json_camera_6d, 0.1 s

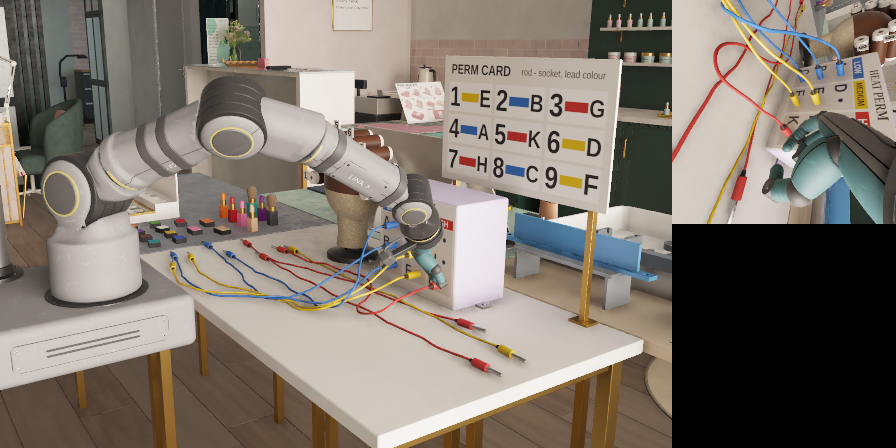R 181 106 1248, 49 84 24, -14 -19 97, 11, tips 15 23 90, 14 56 92, 6 36 62. Base. Camera 486, 0 -97 -25
{"arm": {"position": [0.181, 0.106, 1.248], "rotation": [-0.861, 0.508, -0.022, -0.139, -0.193, 0.971], "gripper": 0.011, "thumb": [0.015, 0.023, 0.090], "index": [0.014, 0.056, 0.092], "middle": [0.006, 0.036, 0.062]}, "base": [0.000, 0.000, 0.000]}

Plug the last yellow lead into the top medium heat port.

{"arm": {"position": [0.190, 0.112, 1.216], "rotation": [-0.870, 0.463, 0.171, 0.078, -0.213, 0.974], "gripper": 0.011, "thumb": [0.015, 0.023, 0.090], "index": [0.014, 0.056, 0.092], "middle": [0.006, 0.036, 0.061]}, "base": [0.000, 0.000, 0.000]}
